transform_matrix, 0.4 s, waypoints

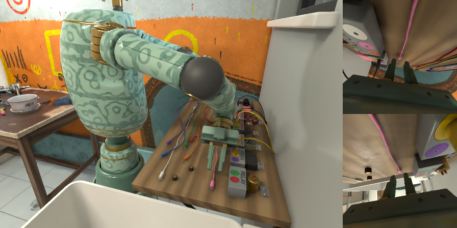R 354 -395 42, -31 -68 -67, 91 -41 0, 22. L 557 70 41, 32 67 -67, -90 43 1, 22. Base. Camera 169 -867 433, 10 91 -40, 99 -11 0
right matrix: 0.274 0.910 -0.311 0.354 0.610 -0.415 -0.675 -0.395 -0.744 -0.005 -0.669 0.042; gripper: 0.022
left matrix: -0.291 -0.903 0.316 0.557 -0.601 0.430 0.674 0.070 -0.744 0.006 -0.668 0.041; gripper: 0.022
base: 0.000 0.000 0.000

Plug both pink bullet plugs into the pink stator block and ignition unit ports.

right matrix: 0.279 0.907 -0.316 0.343 0.607 -0.422 -0.674 -0.421 -0.744 -0.004 -0.668 0.028
left matrix: -0.271 -0.913 0.304 0.570 -0.609 0.407 0.680 0.096 -0.745 0.000 -0.667 0.028
